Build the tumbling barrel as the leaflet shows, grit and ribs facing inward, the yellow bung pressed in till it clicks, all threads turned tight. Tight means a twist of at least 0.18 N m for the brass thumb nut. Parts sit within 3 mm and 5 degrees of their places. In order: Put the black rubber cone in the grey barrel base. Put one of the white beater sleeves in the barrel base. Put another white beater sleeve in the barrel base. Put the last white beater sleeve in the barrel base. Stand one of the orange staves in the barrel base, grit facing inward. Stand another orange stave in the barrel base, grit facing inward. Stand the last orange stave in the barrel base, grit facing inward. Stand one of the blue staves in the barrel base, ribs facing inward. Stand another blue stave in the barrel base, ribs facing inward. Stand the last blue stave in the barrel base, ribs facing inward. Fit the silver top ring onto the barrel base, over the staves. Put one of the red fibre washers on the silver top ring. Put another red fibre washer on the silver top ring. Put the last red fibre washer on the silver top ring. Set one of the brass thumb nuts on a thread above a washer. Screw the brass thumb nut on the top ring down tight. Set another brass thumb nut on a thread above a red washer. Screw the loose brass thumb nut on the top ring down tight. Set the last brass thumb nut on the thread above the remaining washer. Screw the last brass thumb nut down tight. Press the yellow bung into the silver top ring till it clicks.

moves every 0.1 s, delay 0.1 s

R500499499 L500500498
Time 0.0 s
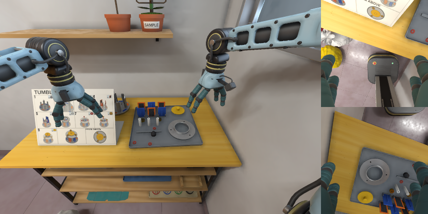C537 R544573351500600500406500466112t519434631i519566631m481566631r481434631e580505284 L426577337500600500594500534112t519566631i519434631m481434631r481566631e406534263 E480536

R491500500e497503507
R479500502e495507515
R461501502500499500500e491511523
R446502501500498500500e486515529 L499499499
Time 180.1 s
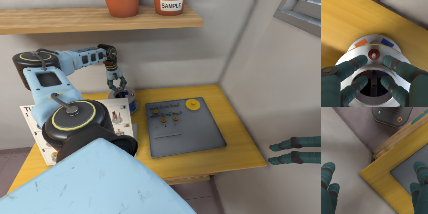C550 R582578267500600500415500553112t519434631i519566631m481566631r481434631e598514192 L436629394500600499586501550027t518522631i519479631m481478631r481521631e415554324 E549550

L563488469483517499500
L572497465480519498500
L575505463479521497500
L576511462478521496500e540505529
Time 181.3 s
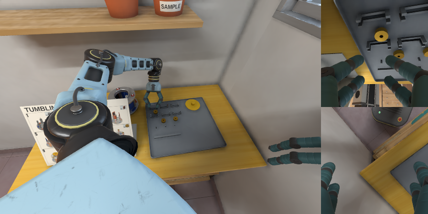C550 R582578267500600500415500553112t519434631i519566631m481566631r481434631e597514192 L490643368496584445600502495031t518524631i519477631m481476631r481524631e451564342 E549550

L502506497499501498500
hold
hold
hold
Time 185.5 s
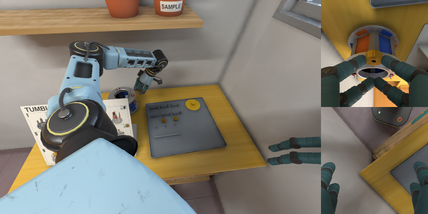C550 R582578267500600500415500553112t519434631i519566631m481566631r481434631e598514192 L466626385444583499502500400019t518516630i519481631m481494627r481506627e440555340 E549550

L500499499500500501500
hold
hold
hold
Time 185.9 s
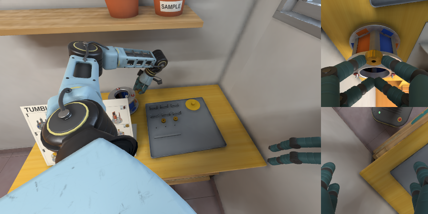C550 R582578267500600500415500553112t519434631i519566631m481566631r481434631e597514192 L466626385444583499502500400019t518516630i519481631m481494627r481506627e441555340 E549550

L492499498
L484499497
L475500497501500500500
L470500497
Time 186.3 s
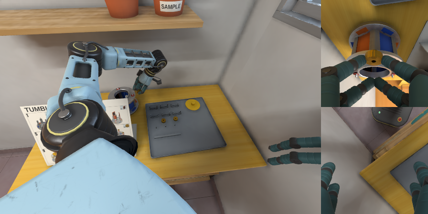C550 R582578267500600500415500553112t519434631i519566631m481566631r481434631e597514192 L464626385443582499502500400019t518516630i519481631m481494627r481506627e438555339 E549550

L471501497502500501500
L476500497
L484500497
hold
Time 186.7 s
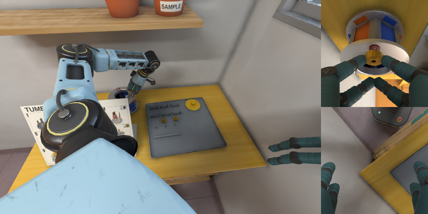C550 R582578267500600500415500553112t519434631i519566631m481566631r481434631e598514192 L455626385443582500502502400019t518516630i519481631m481494627r481506627e432555336 E549550

hold
hold
hold
hold
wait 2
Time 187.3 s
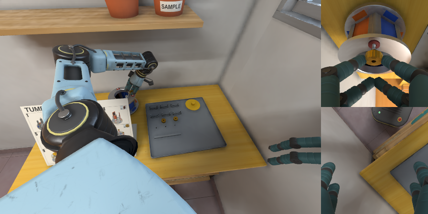C550 R582578267500600500415500553112t519434631i519566631m481566631r481434631e597514192 L454626385443582500502502400019t518516630i519481631m481494627r481506627e431556336 E549550

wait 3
L500500499500499499500
L500502499
L500505499
L500506498501500499500
L500507498
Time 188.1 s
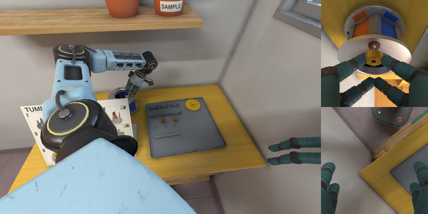C550 R582578267500600500415500553112t519434631i519566631m481566631r481434631e598514192 L454627385443582500503502400019t518516630i519481631m481494627r481506627e432556336 E549550

L500505498
hold
hold
L499499498
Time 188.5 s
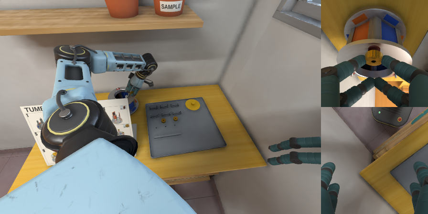C550 R582578267500600500415500553112t519434631i519566631m481566631r481434631e597514192 L454629385444583501503503400019t518516630i519481631m481494627r481506627e431556336 E549550

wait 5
Lt500493498i500513495m500504498r500496498
Lt500499500i500502500m500501500r500499500
Lt500502500i500498500m500498500r500502500
L499499499t500503500i500498500m500498500r500502500
Lt500502500m500498500r500502500
hold
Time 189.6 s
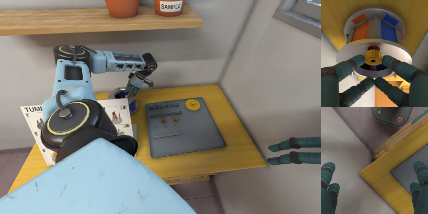C550 R582578267500600500415500553112t519434631i519566631m481566631r481434631e597514192 L454629385444583501503503400025t518519630i519478631m481492627r481508627e431556336 E549550

L500496499t500499500
L500490498i500502500m500493502r500507502
L500487498t500500501
L500488498t500501500
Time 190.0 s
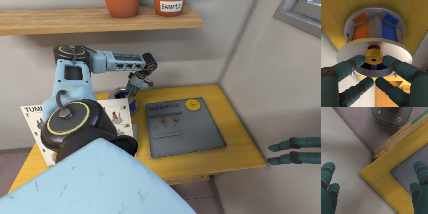C550 R582578267500600500415500553112t519434631i519566631m481566631r481434631e597514192 L454628385444583501503503400024t518519631i519479631m481489628r481511628e431556336 E549550

Lt500501500m500495501r500505501
Lm500496502r500504502
Lm500496501r500504501
Lm500497501r500503501
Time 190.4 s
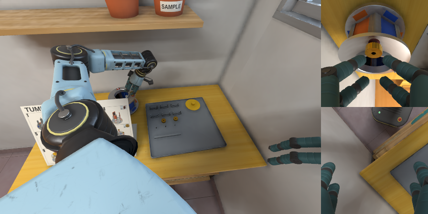C550 R582578267500600500415500553112t519434631i519566631m481566631r481434631e598514192 L454626385444583501503503400023t518520631i519480631m481483630r481517630e431556336 E549550

hold
L500499498499491499500t500496501i500505500m500503501r500496501
L498500498499469496500r500496501
L498501497499447493500t500496500m500504500r500496500
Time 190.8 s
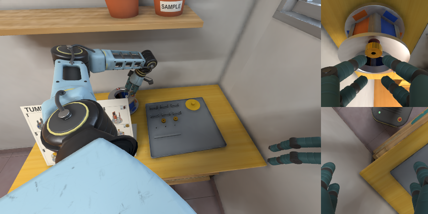C550 R582578267500600500415500553112t519434631i519566631m481566631r481434631e598514192 L454626384445583495511502401018t518517632i519483631m481483631r481517631e432555336 E549550

L499501495502431491500t500496498i500506498m500506498r500494498
L502500494504424491500t500499500i500501500m500502500r500499500
L504499493507422492500
L505499493509422494500m500499501
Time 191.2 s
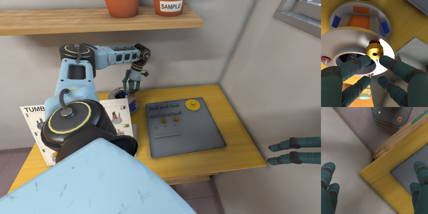C550 R582578267500600500415500553112t519434631i519566631m481566631r481434631e597514192 L454626382469588464576500435013t518515631i519486631m481486631r481514631e434556337 E549550

L506499494510422496500
L506500496510422498500
L507500498510421500500
L508500499510421502500
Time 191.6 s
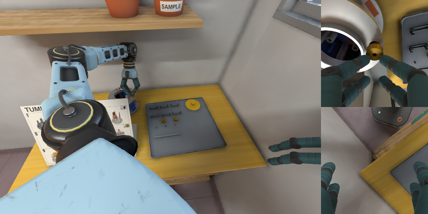C550 R582578267500600500415500553112t519434631i519566631m481566631r481434631e598514192 L457627381504593463599500511013t518515632i519486631m481486631r481514631e426556333 E549550

Re500500501 L508500501509421504500e464500471
L508499502508421506500e468502472
L508499504507421507500
L507500505505421508500
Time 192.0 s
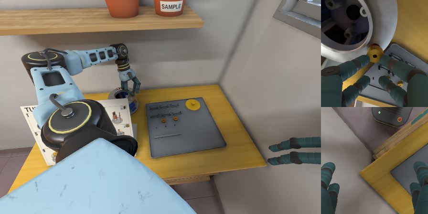C550 R582578267500600500415500553112t519434631i519566631m481566631r481434631e598514192 L460627383521597484559501581013t518515632i519486631m481486631r481515631e416556325 E549550

L505500508504421509500
L503500509502421509500
L501501510500421510500e502498501
L498501509497421509500e506501506
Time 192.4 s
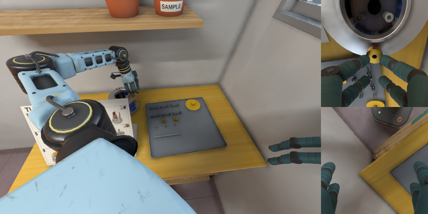C550 R582578267500600500415500553112t519434631i519566631m481566631r481434631e598514192 L461628386515599503480500598013t518515632i519486631m481486631r481515631e413555321 E549550

L496501509495421509500
L493500508494421507500
L491500506492421506500
L491500504493430505500
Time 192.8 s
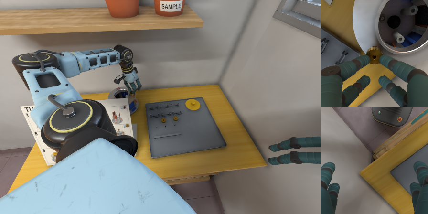C550 R582578267500600500415500553112t519434631i519566631m481566631r481434631e598514192 L459628389503600504414501552013t518515632i519486631m481486631r481515631e416555324 E549550

L494500502494451503500
L496500500497473502500
hold
hold
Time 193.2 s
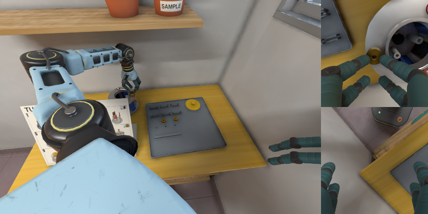C550 R582578267500600500415500553112t519434631i519566631m481566631r481434631e598514192 L457628390500600500401500512013t518515632i519486631m481486631r481515631e418555326 E549550

hold
hold
L501504499
L502508499500503500500
L505508498500524500500
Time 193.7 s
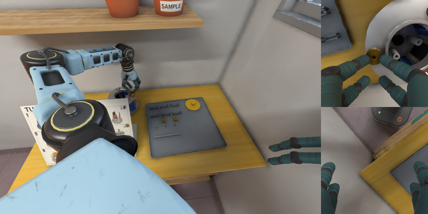C550 R582578267500600500415500553112t519434631i519566631m481566631r481434631e598514192 L457629390500600500401500511013t518515632i519486631m481486631r481515631e418555327 E549550

L508506496500548500500
L510506494500568500500
L510505491500578500500t500499499
L508505489500583499500t500498499i500498501
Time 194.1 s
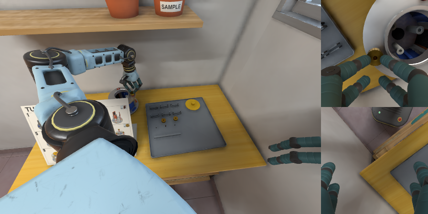C550 R582578267500600500415500553112t519434631i519566631m481566631r481434631e597514193 L460629390500600500416500554013t519516631i519487630m481486631r481515631e419555328 E549550

Re500500501 L506505487500584499500e495502496
L503505486500585499500i500497502e494503494
L501505485500585499500i500497502
L498505485500585499500i500501500m500504498r500496498
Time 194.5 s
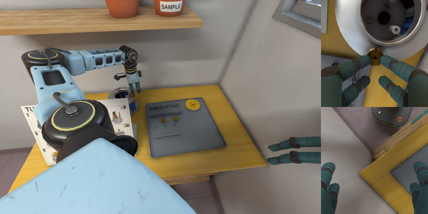C550 R582578267500600500415500553112t519434631i519566631m481566631r481434631e597514193 L462630386500600500488500599013t519515631i519487630m481486631r481514631e417555327 E549550

L495505486500585499500t500495498i500506498m500509496r500491496
L493505488500585499500t500494498i500509497m500511496r500489496
L490505489499585500500t500493498e492500491
L488505492499585500500t500494498i500511496m500506497r500494497e493500492
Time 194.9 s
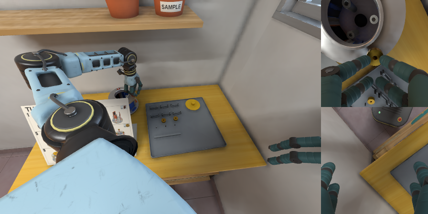C550 R582578267500600500415500553112t519434631i519566631m481566631r481434631e598514193 L461630383500600501569500573010t519513630i519487629m481493628r481507628e415555324 E549550

L487505495499585500500i500509497m500505498r500495498e494501492
L486505498499585499500t500496499i500507498m500503499r500497499e494501493
L486505501499585499500t500497500m500502500r500498500e496501495
L487505504499585500500t500498500i500506499m500501500r500499500e498501498
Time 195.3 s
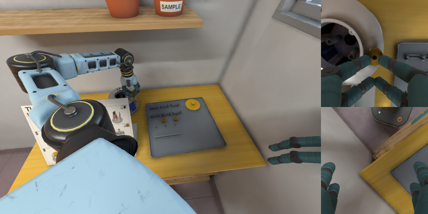C550 R582578268500600500415500553112t519434631i519566631m481566631r481434631e598514194 L457630381500600501600501493010t519513630i519487629m481493628r481507628e413555322 E549550

L488505506499585500500i500505499m500501500e501501501
L490505509499585501500t499500500i500503499m500499500r500501500e503501503
L493505511499585501500t500501500i500502500m500498501r500502501e505501506
L496505512499585501500i500501501m500497501r500503501e507501508
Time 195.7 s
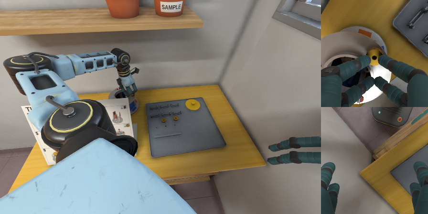C550 R582578267500600500415500553112t519434631i519566631m481566631r481434631e598514194 L453630383500600501558501419010t519513630i519487629m481492629r481508629e413555322 E549550

L499504512499581501500t500501501i500501501
L500500509499561501500t500499500i500504499m500501499r500499499
L501497504499533501500t500498500i500505499m500503499r500497499
L501496497499493500500
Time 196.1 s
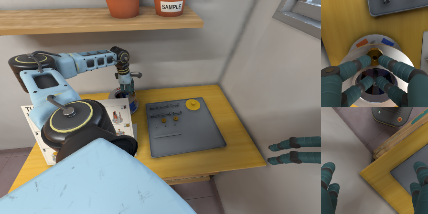C550 R582578267500600500415500553112t519434631i519566631m481566631r481434631e598514193 L452630387500600500485500401010t519513630i519487629m481491629r481509629e414555323 E549550

L500496491500458500500i500504499
L501497487500434500500t500499499i500502499m500499500r500501500
L503497485500423501500t501500500i500501500r500502501e495500494
L506498486500418500500t500500501m500497501r500503501e497501495
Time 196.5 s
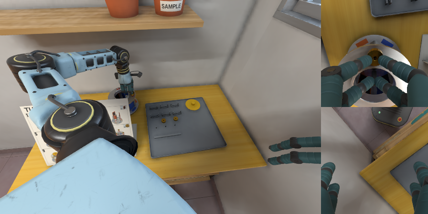C550 R582578267500600500415500553112t519434631i519566631m481566631r481434631e598514192 L453629384500600500523500403007t518512630i519490629m481492629r481508629e413554321 E549550

L508499488500417500500t500502502i500496502m500493502r500506502e499501497
L510500491500416500500m500494502e500501499
L512500493500416500500e502501502
L513499495500416500500e504502504
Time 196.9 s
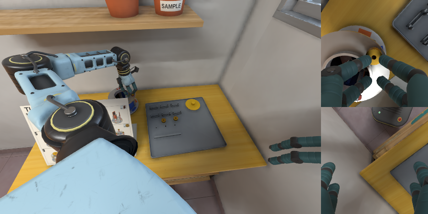C550 R582578267500600500415500553112t519434631i519566631m481566631r481434631e598514192 L455629381500600500589500454011t519514631i519487631m481487631r481513631e412555320 E549550

L514499498500416500500
L513499501500416500500r500501500
L512499504500416500500
L510499507500415500500
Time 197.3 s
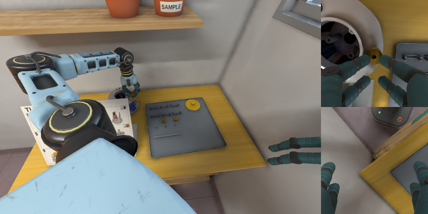C550 R582578267500600500415500553112t519434631i519566631m481566631r481434631e598514192 L459629381500600500592500540012t519514631i519486631m481486631r481514631e414555322 E549550

L509499509500415501500
L506499510500416501500
L504499511500416501500e510502509
L501499512501416500500e509503507
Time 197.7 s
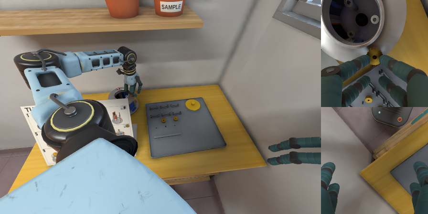C550 R582578267500600500415500553112t519434631i519566631m481566631r481434631e598514192 L462629384500600500527500596012t519514631i519486631m481486631r481514631e417555325 E549550

L498499512501416500500e508503506
L494499511501416500500e505502505
L492499510500416500500
L489500507500416500500
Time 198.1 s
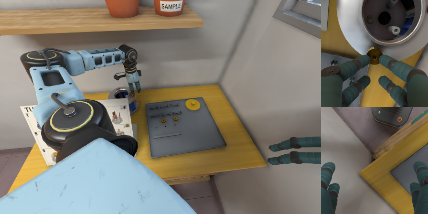C550 R582578267500600500415500553112t519434631i519566631m481566631r481434631e598514192 L461629388500600500443500582012t519514631i519486631m481486631r481514631e418555327 E549550

L489500505500420500500
L491504502500440500500
L495507500500468500500
L502507498500508500500
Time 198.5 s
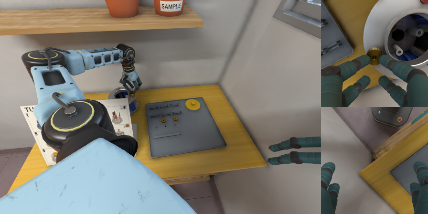C550 R582578267500600500415500553112t519434631i519566631m481566631r481434631e598514192 L458629390500600500402500519012t518514631i519486631m481486631r481514631e419555327 E549550

L507507496500543500500
L510507493500567500500t500501500
L511507491500579500500i500499501
L509506489500583499500
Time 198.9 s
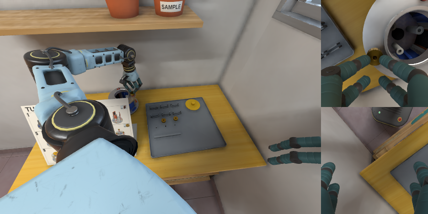C550 R582578267500600500415500553112t519434631i519566631m481566631r481434631e597514193 L460629390500600500416500554012t518515631i519487630m481486631r481514631e419555329 E549550

Re500500501 L507506487500585499500i500498501e495503496
L504506486500585499500
L501506485500586499500i500497501
L498506485500586499500i500497502
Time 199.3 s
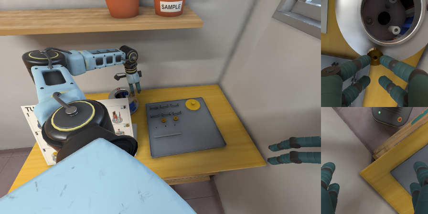C550 R582578267500600500415500553112t519434631i519566631m481566631r481434631e598514193 L462630387499600500487500599012t519515630i519487630m481486631r481514631e418555327 E549550

L495506486499586499500t500500501
L492506487499585499500
L490506489499585499500i500497502e492500491
L488506491499585499500t500500501e493502490
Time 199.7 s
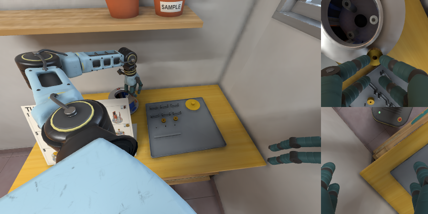C550 R582578267500600500415500553112t519434631i519566631m481566631r481434631e598514194 L460630383499600501568500573012t519514631i519486631m481486631r481514631e415555324 E549550

L487506494499586500500i500497502e493503492
L486507497498586500500
L486507500498586500500t500501501
L486507503498586500500
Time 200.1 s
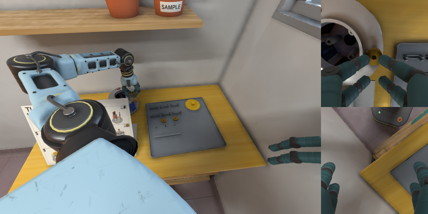C550 R582578268500600500415500553112t519434631i519566631m481566631r481434631e598514194 L457630382499600501600501494012t519513631i519485631m481486631r481514631e413555322 E549550

L487507506498586500500t499502501
L489507509498586500500e504502502
L492507511499586500500t499503501
L495507512499586501500
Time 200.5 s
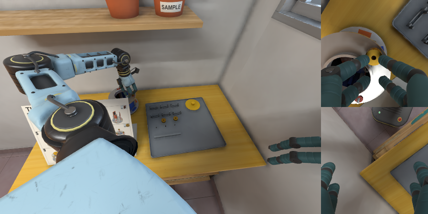C550 R582578268500600500415500553112t519434631i519566631m481566631r481434631e598514194 L453630383500600501558501419012t518513631i519485631m481486631r481514631e413555322 E549550

L498506512499582501500
L499502509499561501500t501503502
L500499505499537501500
L500498502
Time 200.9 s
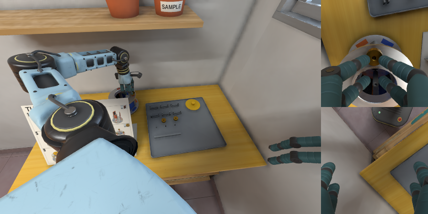C550 R582578267500600500415500553112t519434631i519566631m481566631r481434631e598514193 L452629387501600500485500401012t518514631i519486631m481486631r481514631e414554323 E549550

L500498500t500503501
hold
Lt500502500i500501499
hold
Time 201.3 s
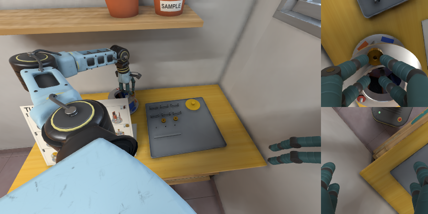C550 R582578267500600500415500553112t519434631i519566631m481566631r481434631e598514192 L452629386500600500476500403016t519516632i519483633m481486631r481514631e414554323 E549550

Lt500500499i500502499
L500499498500496500500t500498499
L500499494500476500500
Re500499501 L500499490500453501500e496502495
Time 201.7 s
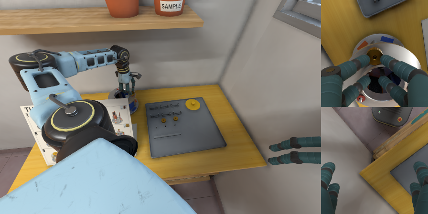C550 R582578267500600500415500553112t519434631i519566631m481566631r481434631e598514192 L452629386500600500481500402014t519515631i519485631m481486631r481514631e414554323 E549550

L501499487500433501500
L503499486500423501500
L506499486500418500500
L508499488501416500500
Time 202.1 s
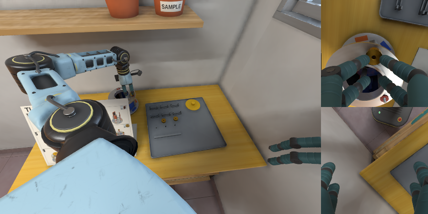C550 R582578267500600500415500553112t519434631i519566631m481566631r481434631e598514192 L453629383499600499552500414014t519515631i519485631m481486631r481514631e413555321 E549550

L511499490501416500500e500501499
L512499493500416500500e502502502
L513499496500416500500e504502503
L513499498500416500500e506502506
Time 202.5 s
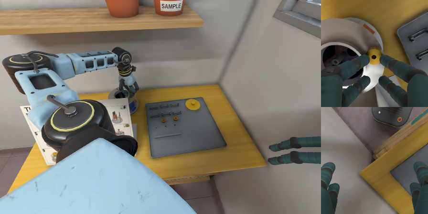C550 R582578267500600500415500553112t519434631i519566631m481566631r481434631e598514192 L456629381500600500599500485014t519515631i519485631m481486631r481514631e413554321 E549550

L513500501500416500500e507501508
L512500504500416500500e508501509
L511499507500416500500e510501510
L509499509500416500500e510501510
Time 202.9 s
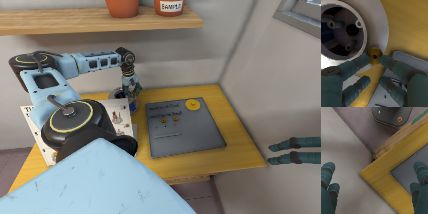C550 R582578267500600500415500553112t519434631i519566631m481566631r481434631e598514192 L460629382500600499574500567014t519515631i519485631m481486631r481514631e415555323 E549550

L506499510500415500500e509501509
L503499511500415500500
L500499512500416501500
L497499512500416501500
